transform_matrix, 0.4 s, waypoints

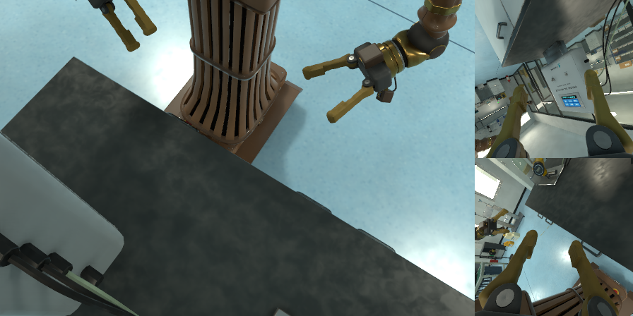R 423 28 618, 25 84 -49, 27 -54 -79, 57. L 337 397 620, 76 -54 -36, 63 75 20, 100. Camera 769 454 1271, -33 -17 -93, -54 84 4
right matrix: 0.930 0.273 0.245 0.423 -0.061 -0.543 0.838 0.028 0.362 -0.794 -0.488 0.618; gripper: 0.057
left matrix: -0.160 0.630 0.760 0.337 0.373 0.751 -0.545 0.397 -0.914 0.196 -0.355 0.620; gripper: 0.100

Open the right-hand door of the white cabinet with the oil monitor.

right matrix: 0.929 -0.007 0.371 0.412 -0.338 -0.428 0.838 0.041 0.153 -0.904 -0.400 0.569; gripper: 0.049
left matrix: -0.159 0.632 0.758 0.336 0.375 0.749 -0.546 0.396 -0.913 0.197 -0.357 0.620
